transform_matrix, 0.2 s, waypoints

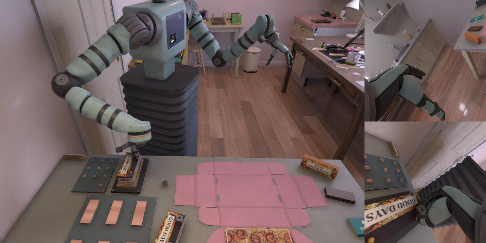R 69 -427 899, 0 0 -100, -73 68 0, 22, tips 12 22 104, 20 58 106, 5 57 105. L 525 184 1116, 0 0 -100, -100 0 0, 81, tips 13 10 103, 18 -89 104, 3 -90 105. Base. Camera 525 -971 1519, -34 75 -57, 92 40 -3
right matrix: -0.684 -0.730 0.002 0.069 -0.730 0.684 0.003 -0.427 -0.004 0.001 -1.000 0.899; gripper: 0.022; thumb: 0.012 0.022 0.104; index: 0.020 0.058 0.106; middle: 0.005 0.057 0.105
left matrix: -0.001 -1.000 -0.003 0.525 -1.000 0.001 0.000 0.184 0.000 0.003 -1.000 1.116; gripper: 0.081; thumb: 0.013 0.010 0.103; index: 0.018 -0.089 0.104; middle: 0.003 -0.090 0.105
base: 0.000 0.000 0.000

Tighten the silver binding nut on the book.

right matrix: -0.683 -0.731 0.003 0.069 -0.731 0.683 0.003 -0.427 -0.004 0.000 -1.000 0.899; gripper: 0.032; thumb: 0.012 0.017 0.104; index: 0.020 0.063 0.106; middle: 0.005 0.061 0.105
left matrix: -0.001 -1.000 -0.002 0.525 -1.000 0.001 0.000 0.183 0.000 0.002 -1.000 1.116
